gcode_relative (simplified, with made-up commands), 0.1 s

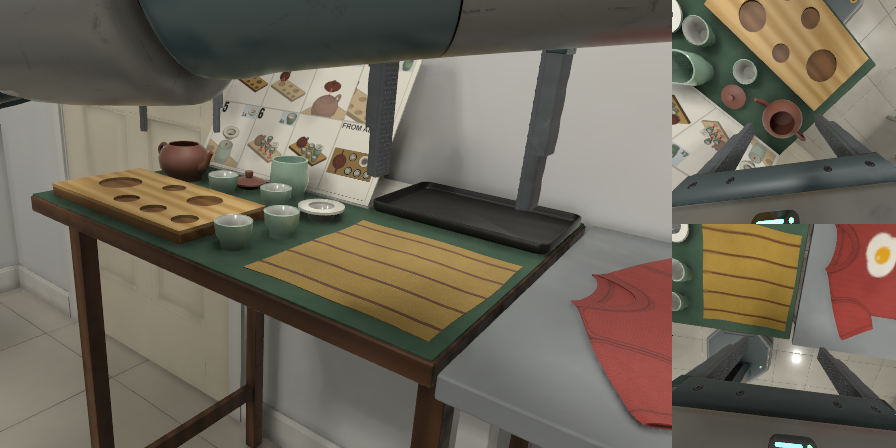R 396 -341 160, 0 0 -100, 0 -100 0, 128. L 607 271 101, 0 0 -100, -78 63 0, 112. Base. Camera -40 -533 271, 77 54 -32, 59 -81 6

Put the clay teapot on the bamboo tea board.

T2 G91 G1 X1.0 Y0.1 Z-0.6 A0.0 B-0.1 C-0.4 S112.4
